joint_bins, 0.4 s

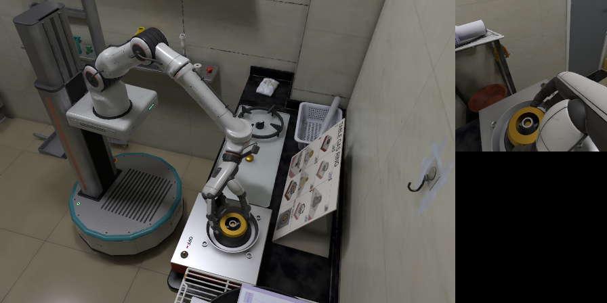R joints 14 47 77 -85 69 151, 751 -388 116, 53 -45 -72, -65 -76 0, 57, tips 21 13 177, 22 119 178, 9 64 89, -14 61 79, -31 60 72. Torso joints 479. Camera 913 -974 1060, -21 67 -71, 94 33 3

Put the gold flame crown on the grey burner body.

128 128 128 128 128 128 125 127 99 131 126 160 130 128 127 134 128 127 132 128 128 130 128
